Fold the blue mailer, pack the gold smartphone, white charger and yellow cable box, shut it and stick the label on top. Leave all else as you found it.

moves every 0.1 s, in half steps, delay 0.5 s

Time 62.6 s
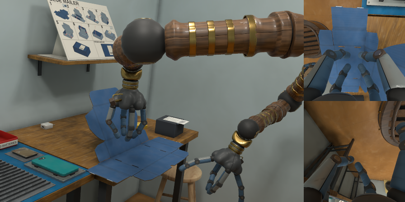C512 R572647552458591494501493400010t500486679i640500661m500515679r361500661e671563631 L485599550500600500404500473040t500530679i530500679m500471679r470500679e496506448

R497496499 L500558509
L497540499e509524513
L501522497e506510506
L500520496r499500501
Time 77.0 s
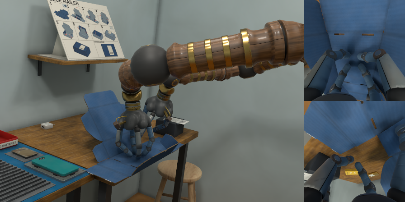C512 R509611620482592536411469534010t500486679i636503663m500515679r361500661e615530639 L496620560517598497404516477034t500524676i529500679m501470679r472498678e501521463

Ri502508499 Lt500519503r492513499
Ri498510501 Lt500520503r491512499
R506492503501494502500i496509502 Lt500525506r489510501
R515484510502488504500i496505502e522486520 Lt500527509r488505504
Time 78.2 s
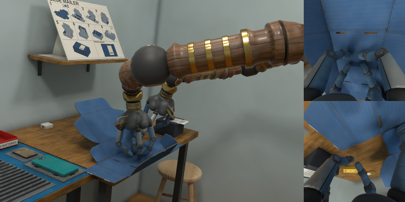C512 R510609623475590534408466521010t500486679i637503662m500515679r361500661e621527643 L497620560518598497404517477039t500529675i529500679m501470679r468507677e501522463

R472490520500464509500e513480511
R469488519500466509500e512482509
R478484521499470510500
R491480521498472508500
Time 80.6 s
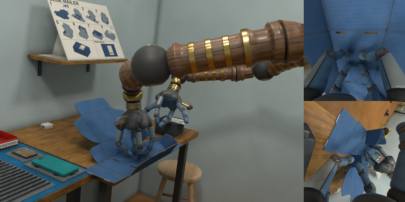C512 R519602614472569433446431451010t500486679i640500661m500515679r361500661e640532648 L497620560518598497404517477040t500530675i529500679m501470679r472500678e501521463

hold
hold
Rt500490500m500508500r506500505
Rt500489499i488500508r514500509
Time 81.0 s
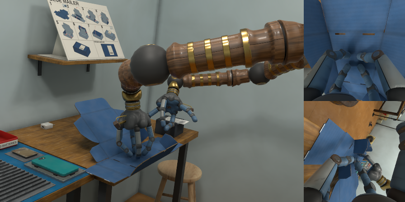C512 R525602605486559420451426454010t500486679i640500661m500515679r361500661e635536644 L496620560517598497404516477034t500523678i529500679m501470679r470498680e501521463

Rt500488498i485500510m500508500r514500509
Rt500487499i485500510m500508500r514500509
Rt500483501i487500508m500508500r511500507
Rt500484502i487500507m500508499r510500506
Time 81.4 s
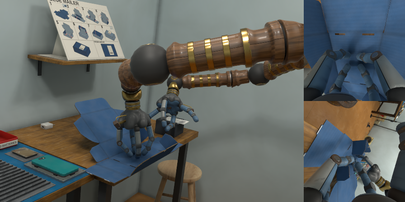C512 R526602604487558419451426454010t500486679i640500661m500515679r361500661e635537644 L496620560517599497404516477033t500523679i529500679m501470679r469499680e501521463

Rm500508499
Rm500508499
Rm500509500
Rm500511501
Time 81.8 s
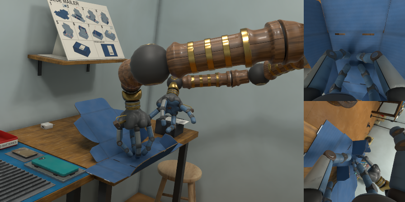C512 R526602604487558419451426454033t500472677i627500669m500524679r375500671e635537644 L496620560517599497404516477033t500523679i529500679m501470679r469499680e501521463

Rm500512501
Rm500512501
R499500498m500512501
R492506498m500513500
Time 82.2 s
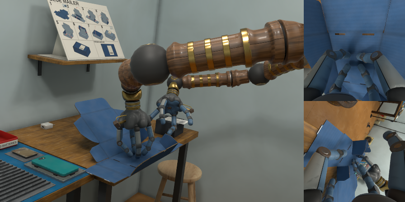C512 R526602604487558419451426454057t500456679i615500676m500533678r384500676e635537644 L496620560517599497404516477033t500523679i529500679m501470679r469499680e501521463

R479514495m500510500
R466522492501500502500 L508522493500500496500
R457526489
R463526482 L510522492501500497500
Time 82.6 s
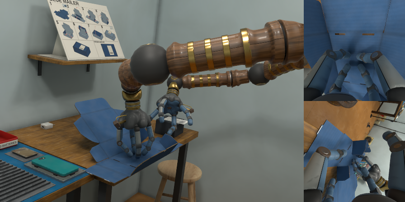C512 R526602604487558419451426454071t500456679i615500676m500546679r385500676e635537644 L496620560517599497404516477033t500523679i529500679m501470679r469499680e501521463

R470522475503500501500
R476516470e471504484
R481514469501502502500e477504488 L509522495500500496500
R487512468502502504500 L509522495501500497500
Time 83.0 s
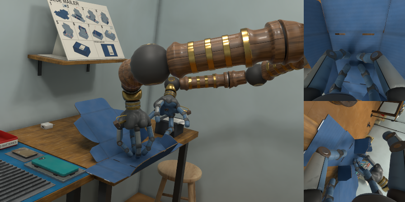C512 R521605604487558419452425454083t500456679i615500676m500559679r385500676e630538642 L496620560516599497404515477033t500523679i529500679m501470679r469499680e501521463

R495510471503500505500
R510506476504500511500
R520504482507502517500 L509522495500500496500
R526500481509504520500r501500501
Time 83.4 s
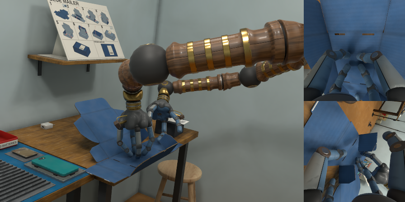C512 R514610599487558420452426453084t500456679i614500676m500559679r385500676e622540637 L496620560515599498404514478033t500523679i529500679m501470679r469499680e500521462

R526498477509506520500r502499501e565516514
R523500471510512518500r503499502e569514512 Lt500512499r503501497
R519500469509516516500r505500502e568518508 Lt500512498r502501497
R515500473506514515500r506501502e554518502 L506520494t500512498r503501497
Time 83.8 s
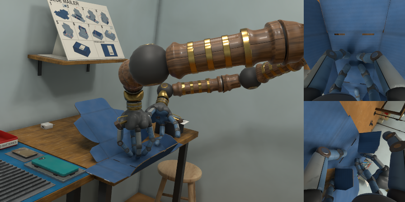C512 R513613593484559421456424452084t500456679i614500676m500559679r385500676e624542637 L496620560514599499403513478033t500523679i529500679m501470679r469499680e500521461

R507498480503510510500t500499500r506502502e532512500 L503516494498500496500t500515501r502500498
R503498489502506504500t500498500r505503501e512506498 Lt500516505i501500500r500498501
Rr503504500e501504497 Lt500514509i501499501r499497503
Rr502505500 Lt500497506i501499501r498499503
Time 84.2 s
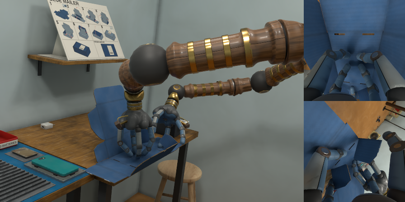C512 R518613588471562427464422448084t500456679i614500676m500559679r384499676e640546641 L496620560514599499403513478034t500524679i529500679m501470679r469500680e500521461

Rr501505500 Lt500491504r497498503
Rt500500501i491500503m500497500r506499503 Lt500494503r496499503
R499500498501498502500i486500503m500491500 Lt500497503r496501503
R497500499i483500502m500488500 Lt500508505r494502503
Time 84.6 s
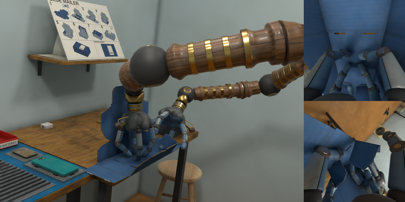C512 R519613585460562432465421449084t500456679i614500676m500559679r387499677e649548641 L497621560515599499403514478041t500531673i529501678m501470679r472501676e501522461

R496500500i487500501m500488500 L509516495t500517506r493503503
R492500502501500502500i489500500m500495500r504500502 Lt500516504r491504503
R490500503t500502500i499500500m500499500 Lt500514503r490504502
R489500506t500510496i489500502m500489496r516500504
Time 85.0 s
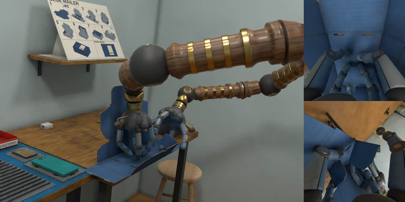C512 R519613585460562432465421449084t500455679i613500677m500559679r386502676e649548641 L496621560514599499403513478032t500521677i530500679m501470679r472499678e500521461

R489502506t500518493i475500503m500477491r530500507 Lt500507503r499496501
R491500505501500502500t500522490i463500501m500470486r541500506 Lt500510505r498494502
R490500503t500515493m500479490 Lt500514506r498492502
R492500502t500511496i475499496m500486494r532501499 Lt500517507r498491502
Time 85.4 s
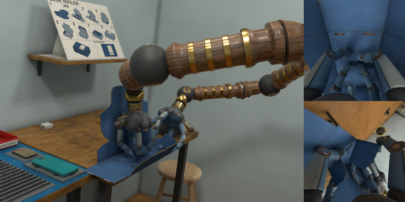C512 R518613585460562432466421448071t500456679i595500679m500547679r390500678e648548641 L496620560514599499403513478034t500524677i530500679m501470679r471501679e500521461

R492500502501500502500t500507499i475498496m500494500 Lt500519508r497492502
R492500502t500505500i473498496r526500499 Lt500520508r496498503
Ri471498496
Lt500505503r500509499
